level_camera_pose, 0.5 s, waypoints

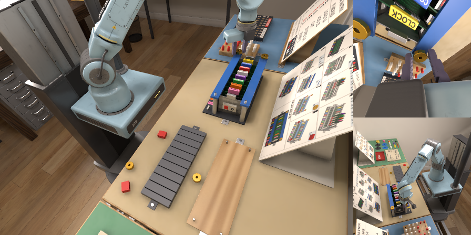R 213 455 718, 0 100 0, -97 0 -23, 31. Base. Camera 567, -9 76 65, 99 11 0
R553614429500600500403500477031 B500500500

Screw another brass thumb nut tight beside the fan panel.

R550614432501600500484500401031
